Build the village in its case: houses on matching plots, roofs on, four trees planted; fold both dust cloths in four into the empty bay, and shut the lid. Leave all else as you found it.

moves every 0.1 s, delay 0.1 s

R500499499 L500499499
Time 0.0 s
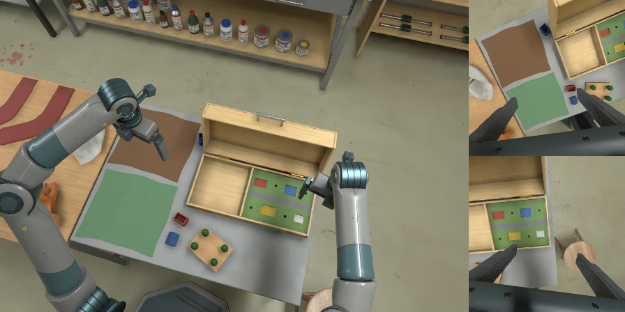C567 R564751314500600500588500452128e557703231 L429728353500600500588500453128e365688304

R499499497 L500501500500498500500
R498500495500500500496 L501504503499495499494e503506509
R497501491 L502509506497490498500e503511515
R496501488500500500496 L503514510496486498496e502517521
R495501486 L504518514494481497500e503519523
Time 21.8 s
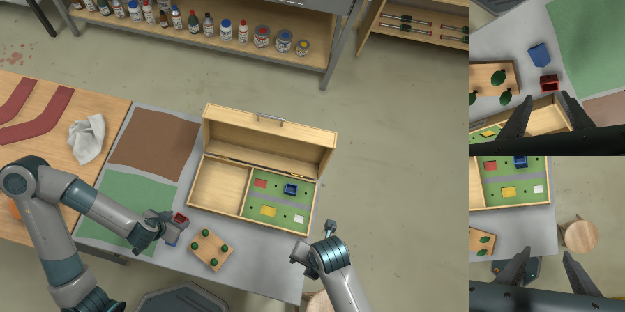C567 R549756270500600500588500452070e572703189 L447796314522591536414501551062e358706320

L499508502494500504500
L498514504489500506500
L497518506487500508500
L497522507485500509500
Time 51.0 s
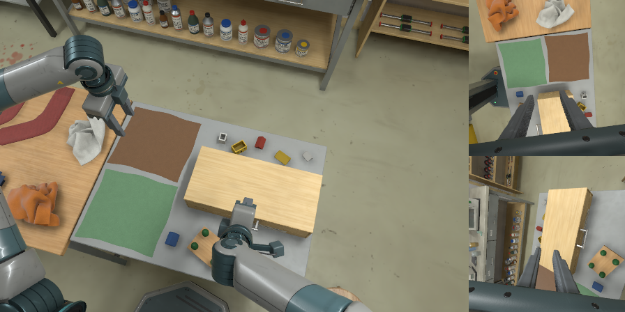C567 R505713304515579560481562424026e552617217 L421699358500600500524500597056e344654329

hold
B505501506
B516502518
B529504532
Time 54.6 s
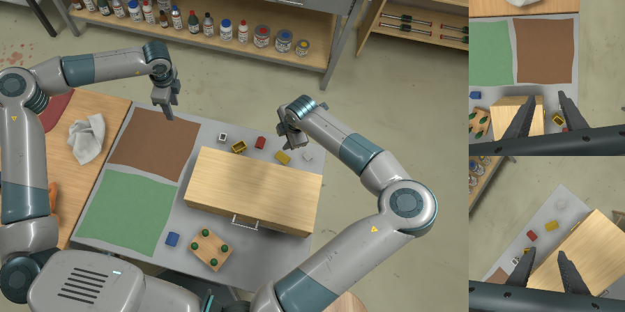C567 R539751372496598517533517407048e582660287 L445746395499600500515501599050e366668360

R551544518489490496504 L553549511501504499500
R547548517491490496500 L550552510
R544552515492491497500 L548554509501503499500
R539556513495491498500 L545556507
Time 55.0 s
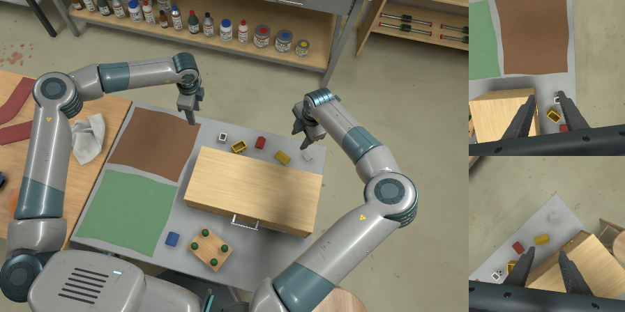C567 R557767378498600503544504410052e579674297 L463763399499600500519501598050e387681364

R534560511497491498500 L543558506501502499500
R529560508499491498500e491543519 L538557504
R524558507500492498500e490542518 L534555503
R519552506500493499500e489538515 L529550502
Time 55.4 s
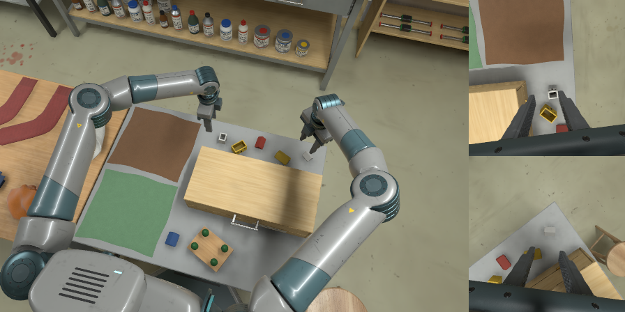C567 R566783382499600500551501414052e578684301 L475779401500600499521501598050e398690365

R516545504501494499500e491535513 L524544502
R512536503501495499500 L518535502
R509527502501496499500 L514526501
R505516501 L508516499
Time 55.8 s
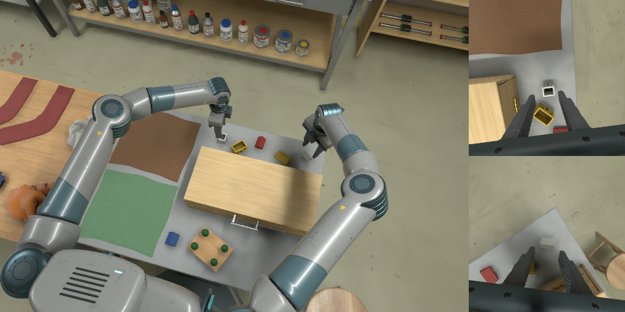C567 R572798383499600500557500418052e575696305 L483794402500600500521500598050e411702362

hold
hold
hold
R499499499 L499499499500500500500
hold
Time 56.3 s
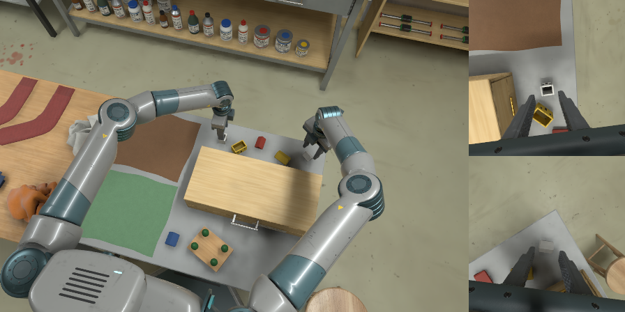C567 R572801384500600500558500418052e575698305 L484796402500600500521500598050e412704362

hold
hold
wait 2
R498498499 L497498499
R497498500 L496498500
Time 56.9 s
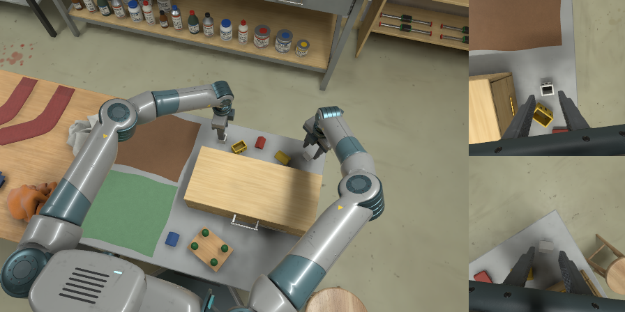C567 R572801384500600500558500418052e575698305 L484796402500600500521500598050e413704362

hold
R497498500
hold
R498498499
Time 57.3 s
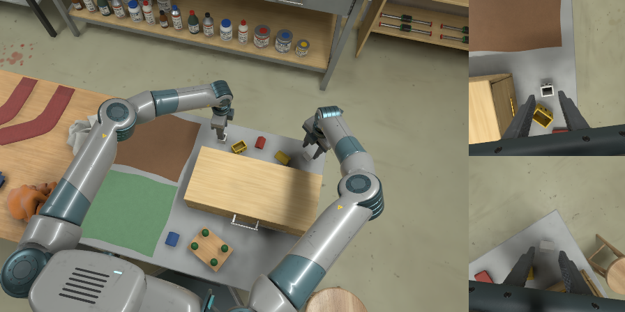C567 R572801384500600500558500418052e575698305 L484796402500600500521500598050e412704362

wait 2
R499502499 L498503498
R499507499 L498508499
R499513499 L499515499
R499518499 L499520499
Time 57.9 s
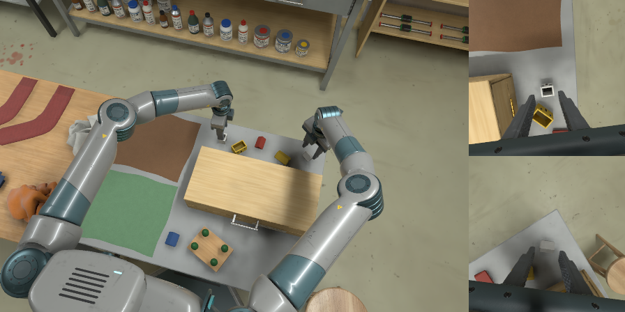C567 R572802384500600500558500418052e574699306 L484797402500600500521500598050e412705362

R499522499 L499524499
R499523499 L498526499
R499521499 L498524499
R499519499 L499521499
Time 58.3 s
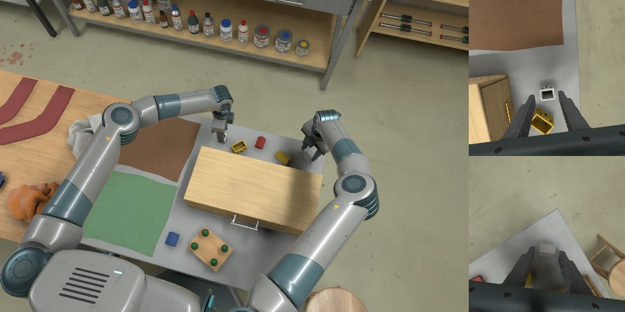C567 R572809384500600500558500418052e573704307 L484805402500600500521500598050e414710361

R499514499 L499517499
R499511499 L499513499
R499506499
hold
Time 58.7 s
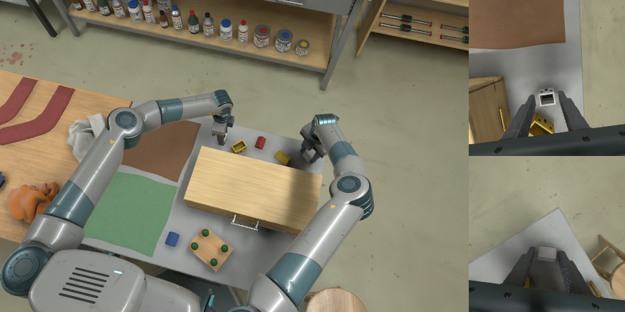C567 R572813384500600500558500418052e572707307 L484810402500600500521500598050e415713360

hold
hold
hold
R499499498500500500496 L499499499500500500496
hold
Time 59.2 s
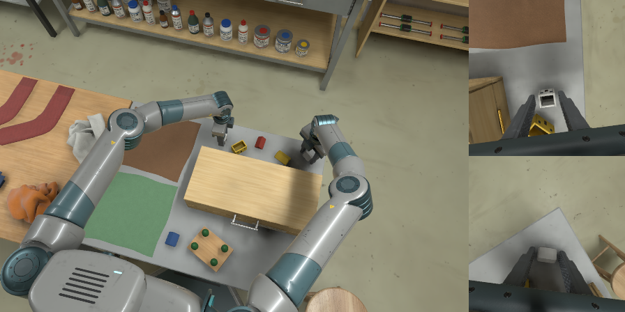C567 R572814384500600500558500418052e572707307 L484811402500600500521500598050e415714360

R499498499500500500496 L499499499500500500496
R499498499
R499498499500500500496 L498499499500500500496
hold
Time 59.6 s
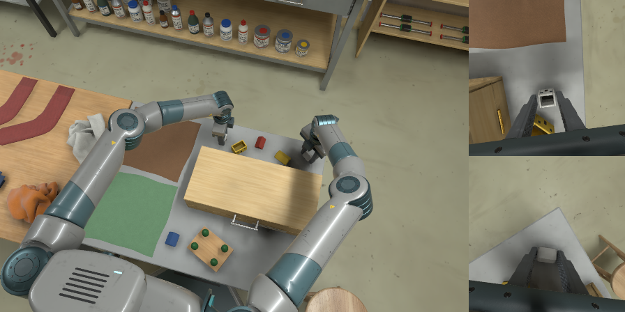C567 R572814384500600500558500418040e572707307 L484811402500600500521500598038e415714360

R499498499500500499496 L498499499500500500496
hold
R499498499500500499496 L499498499500500499496
R499498499500500500500
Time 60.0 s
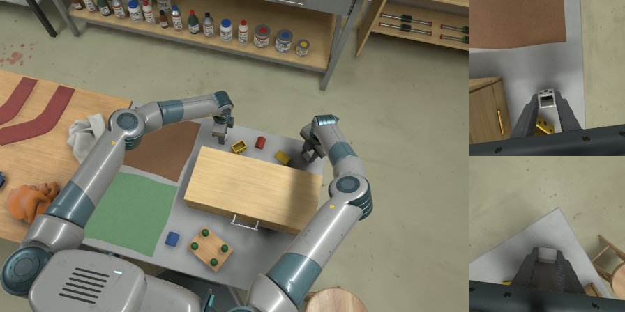C567 R572814384500600500558500418038e572707307 L484811402500600500521500598034e415714360

R499499499500500500496 L499498499500500500496
L499498499500500500505
hold
R498498499500500500505
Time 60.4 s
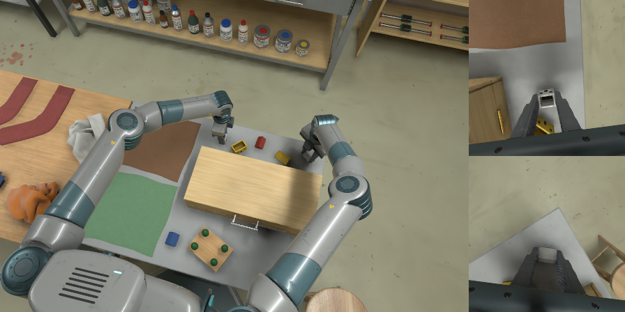C567 R572815384500600500558500418037e571707307 L484811403500600500521500598034e415714360

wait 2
R499496499 L498497499
R499490498e495494504 L498491499e504492498
R499481498e495485504 L498482499e505483498
R499471499e495476503 L499472499e505474498
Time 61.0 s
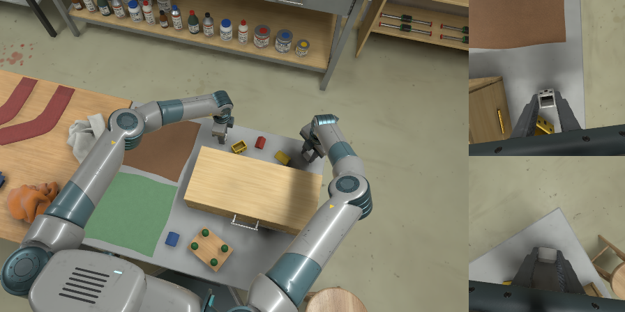C567 R572814384500600500558500418037e571707307 L484810403500600500521500598034e415714360

R499464499e497472503 L499464498e503470499
R499466499e497475503 L499467498e503473499
R499471499e497478503 L498471499e504477498
R499473499e496479503 L499474499e505479497
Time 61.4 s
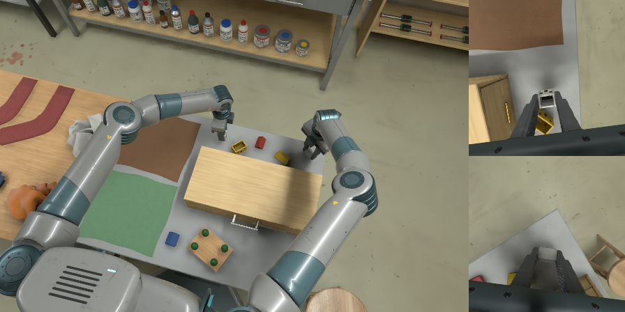C567 R572805384500600500558500418037e572698307 L484801402500600500521500598034e415704360

R499473499e496479503 L499473499e504478497
R499474499e495479504 L499474499e505478497
R498480498e494484504 L498480499e505483497
hold
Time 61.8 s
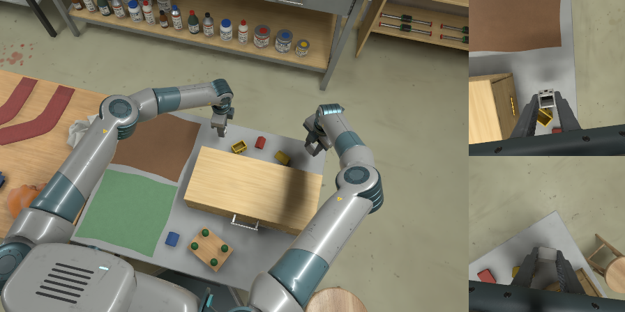C567 R572797384500600500558500418037e572690307 L484794402500600500521500598034e415696360

hold
hold
hold
hold
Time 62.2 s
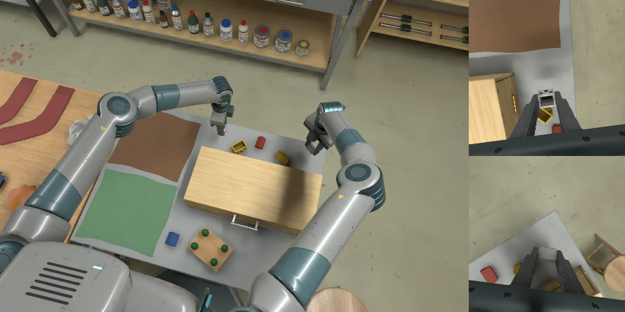C567 R572795384500600500558500418037e571687308 L484791403500600500521500598034e416693360

hold
R498489495 L497490495
R497480490 L496482491
R496467484 L494469485501500500500
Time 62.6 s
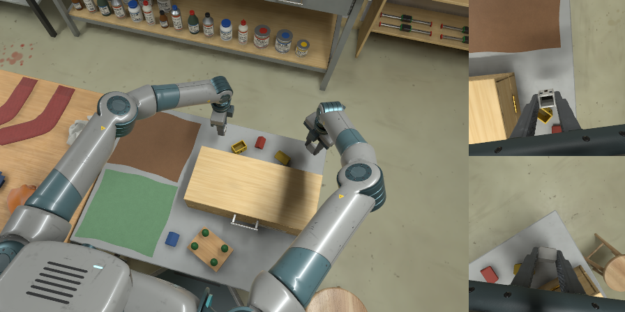C567 R572794384500600500558500418037e572687308 L484791402500600500521500598034e415693360

R495459477 L491461479
R491458465500504500500 L486460468
R489464452500508500500e532473463 L481464458
R487476441499513500500e534480456 L476476449499501500500
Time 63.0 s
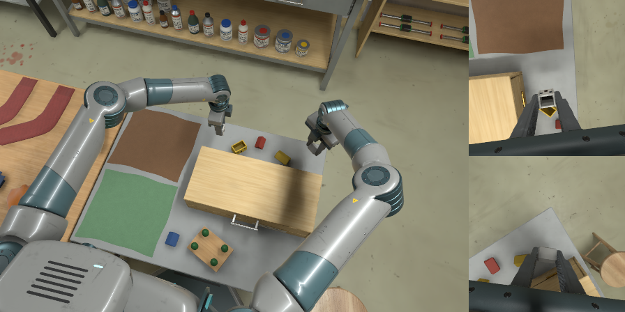C567 R571782377500600501556500417037e581674298 L481780396500600501521499598034e405681364

R485487434499516501500e534490453 L473486444
R485494431499517501500e532499452 L471495440
R484498430499518501500e530501450 L471498439499501500500
R484499430499518501500 L470500438
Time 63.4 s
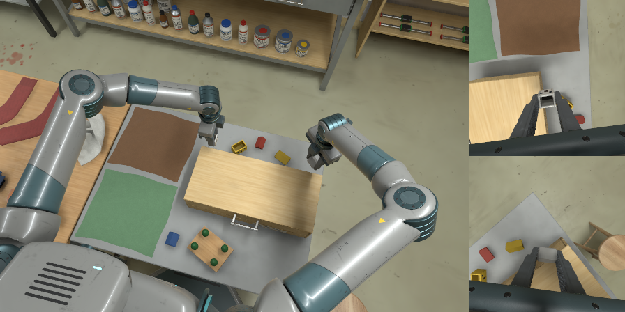C567 R568778360501600501545500411037e590671287 L475775382500600501522499598034e397676365

R484498430500519500500 L470499438499501500500
R484499430499519500500e523506450 L470500438
R484499429499519500500e521513448 L471500438
R484499429499518501500e519514447 L471500438
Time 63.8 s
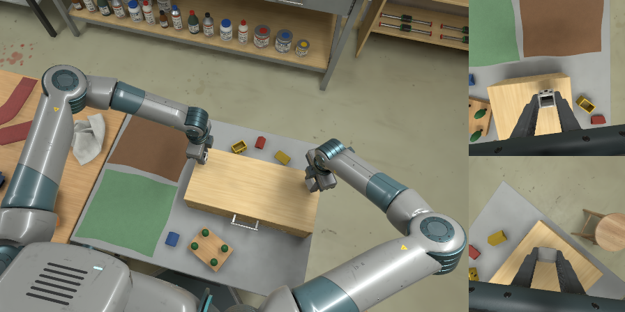C567 R563778336501600501524500403037e600672266 L465775361500600501523499597034e387672366

R484499430500518501500e516512447 L471500438499501500500
R484498430500518501500e513507449 L470499439
R484499430499518500500 L470500439
R484500430499518500500 L470501439499501501500
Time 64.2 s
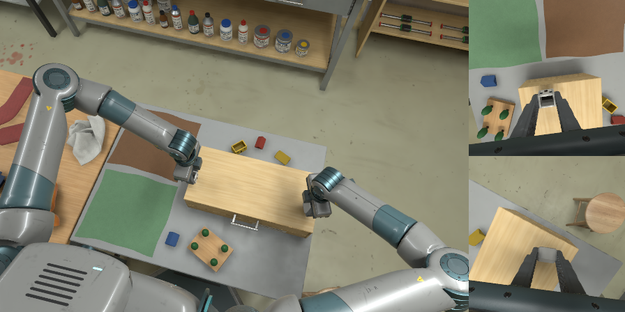C567 R559778315500600501505501400037e605675249 L457775342501600501524499597034e384671366

R484502431499518500500 L471504439
R485510434500518500500e504518450 L473513443e507520501
R486521439500516500500e501514467 L476525449e509530500
R489538452500513500500e500521476 L482541462e510541499
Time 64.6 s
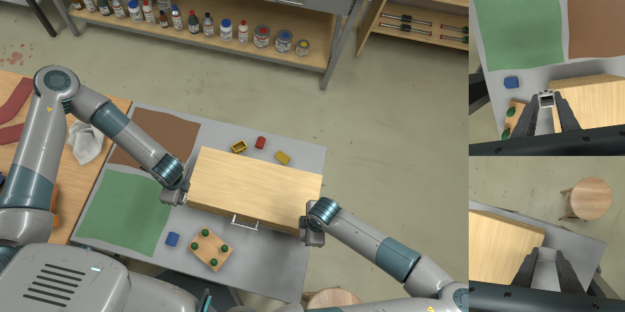C567 R555780294500600501485501401037e607680234 L449777324500600501524499597034e385677366

R491550466499508501500 L487551475e507547498
R494558479499505501500e498529506 L492557487e505548496
R496562488e497531513 L496557494
R498555494e496528517 L498552497
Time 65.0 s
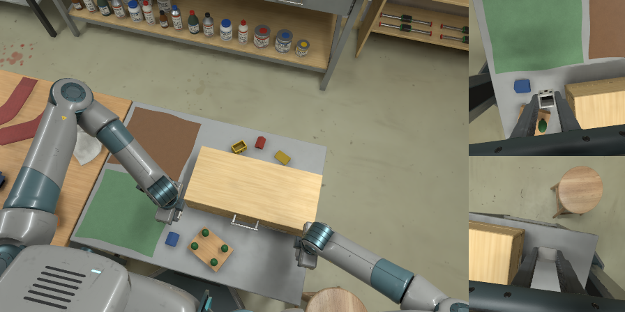C567 R552795283500600499476499403037e606687234 L445793316499600500524500597034e387691365

R498548496e496523518 L499545498
R498538497 L499536499
R498528497 L498527500
R499517498 L498517500
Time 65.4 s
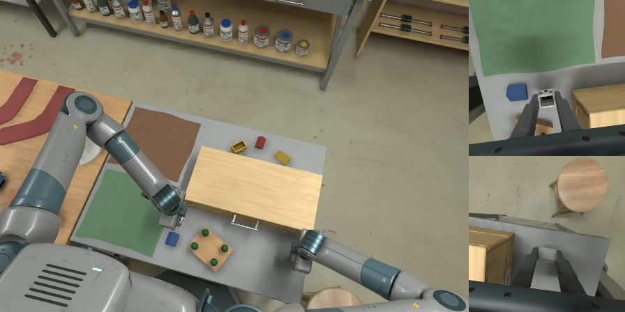C567 R552809282500600499476499403037e606692238 L445805315499600500524500597034e388699364

hold
hold
hold
R499499500
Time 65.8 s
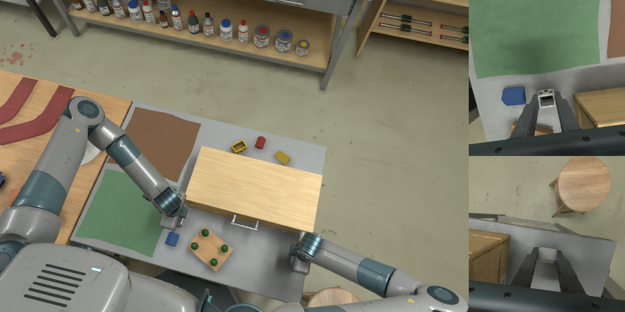C567 R552813282500600500476500403037e605695239 L445810315500600500524500597034e387703363

hold
hold
hold
R499499500 L500499499
L500499500
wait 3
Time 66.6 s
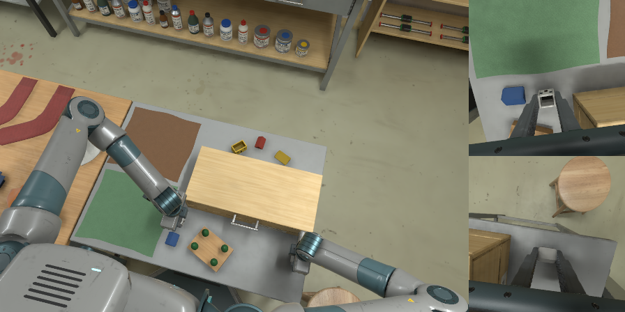C567 R552813282500600500476500403037e605695239 L445810316500600500524500597034e388703363

R499500500 L499500499
R499501500 L499501499
R499502499 L499502499
R499502499 L499502499
R499502499 L499502499
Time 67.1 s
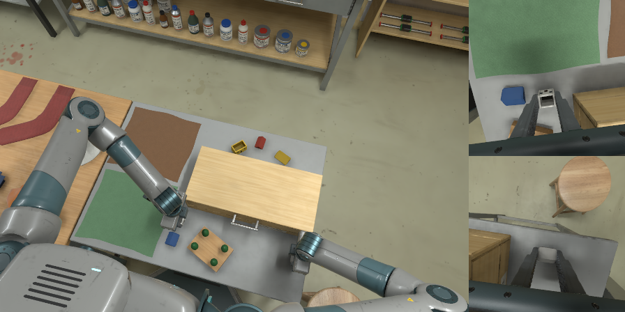C567 R552814282500600500476500403037e605695240 L445810316500600500524500597034e388703363

hold
hold
hold
hold
R499500499500500499515 L499500500500501499514
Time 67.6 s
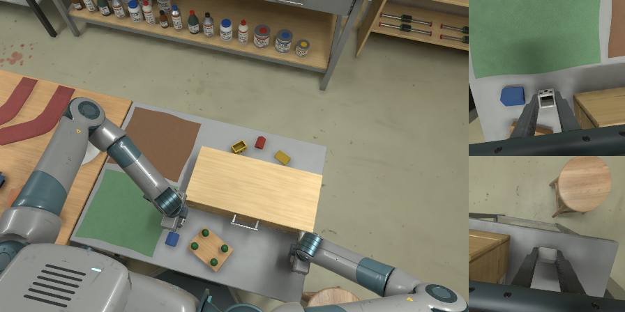C567 R552814282500600500476500403037e605695240 L445811316500600500524500597034e388703363

hold
hold
R499499500 L499499499500500500500
hold
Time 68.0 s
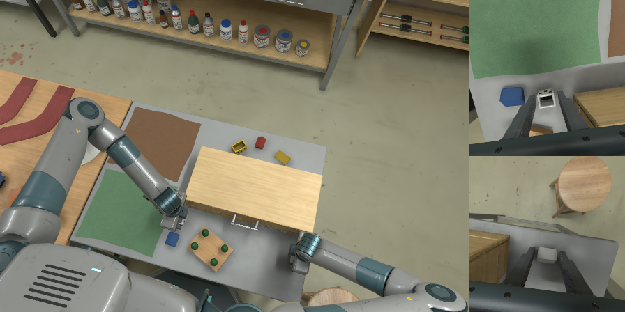C567 R552815282500600500476500403052e605696240 L445811316500600500525500597048e387703363

L499499499
hold
hold
R499489499 L499497500
R499479500 L499495499
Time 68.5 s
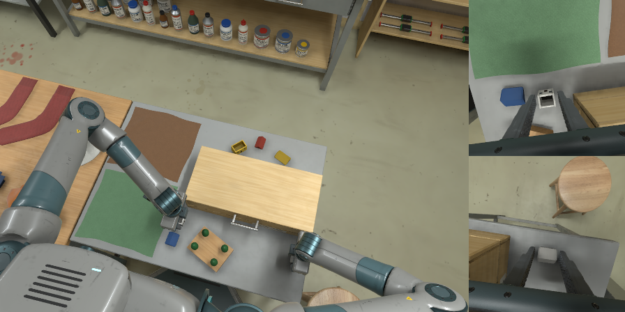C567 R552815282500600500476500403052e605695240 L445811316500600500525500597048e387703363

R499464500 L499492499
R499454500500500501500 L499489499
R498443501 L499487499
R498437503 L499485499
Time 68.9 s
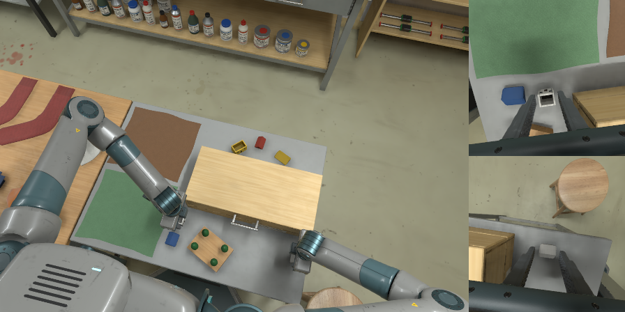C567 R552804283500600500476500403052e606690234 L445809316500600500525500597048e387702363

R498434509500497500500e503477483 L499484499
R498437519500494500503e502479496 L498484499
R497448535500488500500e501480520 L498484499
R496462549500484500500 L499484500
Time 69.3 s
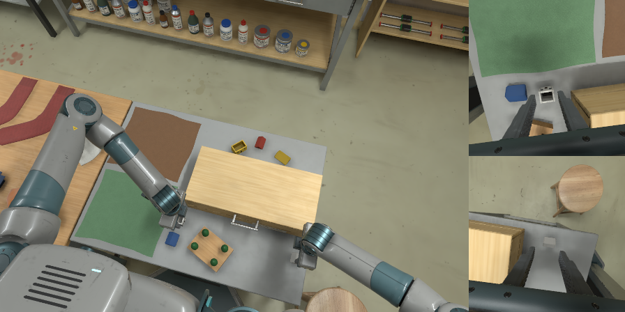C567 R552787285499600500478500403055e607685230 L445805315500600500525500597048e387699364

R496477560500480500500 L499484500
R496488566500478500505 L499484500500499500500
R496494569500477500500 L499484500
R495497569500476500500 L498484500e501485502
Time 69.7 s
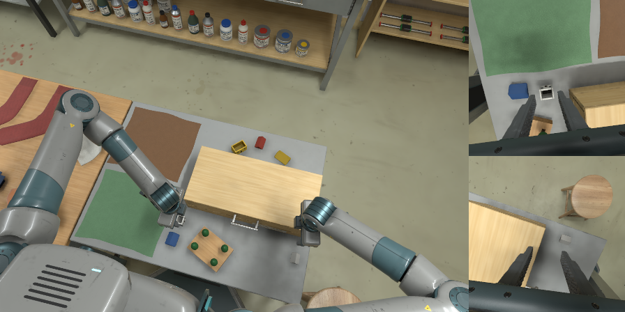C567 R551778304499600500499500400060e605681248 L445799316500600500525500597048e386695364

R495498569501476499500 L498484499
R495498570501476499505e482494562 L497484499500500500497
R495498570501477499500 L498484500
R495498570501477500500 L497484501
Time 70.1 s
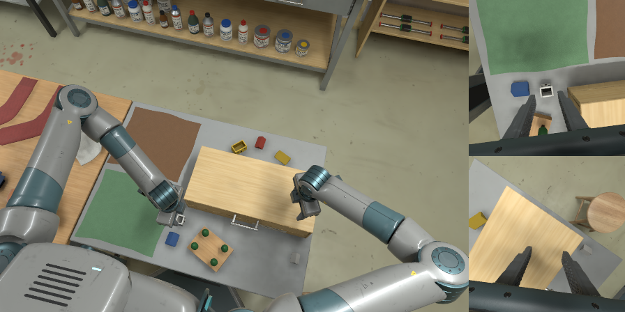C567 R550778325499600500525500403065e600679267 L445795316500600500524500597045e386691365

R495498570501477500500 L497484501
R496498569501477500505 L497483502500500500495
R496498569501477499500 L497484502
R496498569501477499500e467502553 L496484502
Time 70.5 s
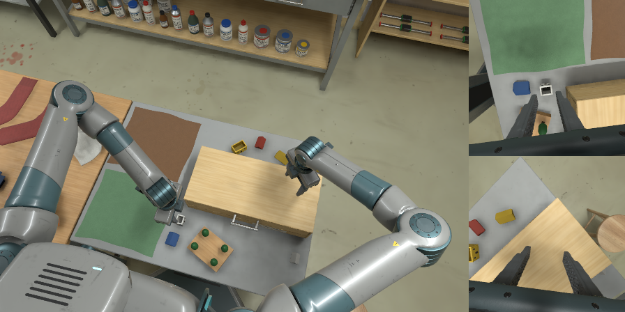C567 R549778347499600499548500412070e592680283 L445790316500600500524500597040e385687365

R495499569501476499500 L496484502
R495501569502477500504 L496484502500500500495
R495512564502478500500 L496485502
R496525556502481500500 L496485502
